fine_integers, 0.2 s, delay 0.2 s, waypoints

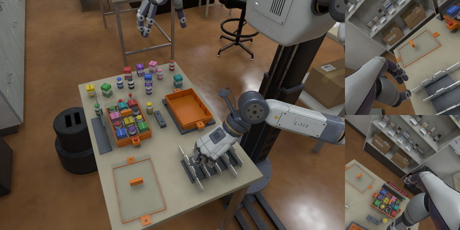R 520 11 461, 0 0 -100, 100 0 0, 96, tips 15 -12 123, 21 106 124, 4 106 125, -13 107 122, -28 104 102. L 501 266 150, -1 0 -100, -100 4 1, 20, tips 15 -29 125, 24 -64 126, 7 -64 125, -10 -40 66, -21 -39 59. Base. Camera 769 579 761, -30 -62 -72, -90 43 0
52048,1141,46133,22206,22212,-9,9600,1494,-1202,12307,2111,10563,12425,394,10632,12533,-1255,10667,12163,-2814,10435,10223,50058,26589,14983,21778,-22613,-118,2008,1510,-2910,12456,2389,-6396,12565,653,-6440,12504,-1003,-3969,6590,-2102,-3930,5945,0,0,0

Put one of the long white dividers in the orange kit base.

52043,1132,46062,22206,22215,-3,9600,1492,-1200,12307,2112,10562,12425,393,10631,12533,-1256,10666,12164,-2814,10435,10224,51911,23668,8503,22200,-22225,-4,1986,1504,-2895,12449,2388,-6407,12553,659,-6410,12555,-1015,-3974,6588,-2066,-3932,5925,-5,-33,0
